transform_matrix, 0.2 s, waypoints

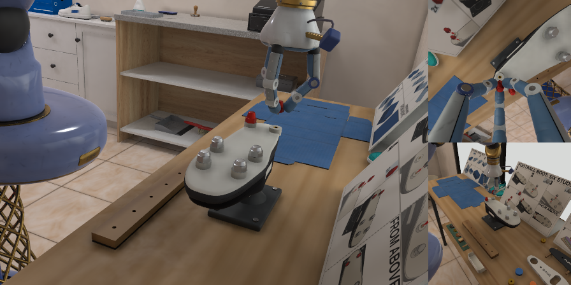R 569 96 180, -1 -1 -100, -95 -31 1, 12, tips 0 -13 146, 12 7 146, -13 7 146. Base. Camera 703 -518 356, -34 86 -38, 91 40 8
matrix: 0.312 -0.950 -0.008 0.569 -0.950 -0.312 -0.007 0.096 0.004 0.009 -1.000 0.180; gripper: 0.012; thumb: 0.000 -0.013 0.146; index: 0.012 0.007 0.146; middle: -0.013 0.007 0.146
base: 0.000 0.000 0.000

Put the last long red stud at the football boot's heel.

matrix: 0.312 -0.950 -0.008 0.568 -0.950 -0.312 -0.006 0.097 0.003 0.009 -1.000 0.164; gripper: 0.000; thumb: 0.000 -0.009 0.144; index: 0.006 0.004 0.143; middle: -0.006 0.004 0.143
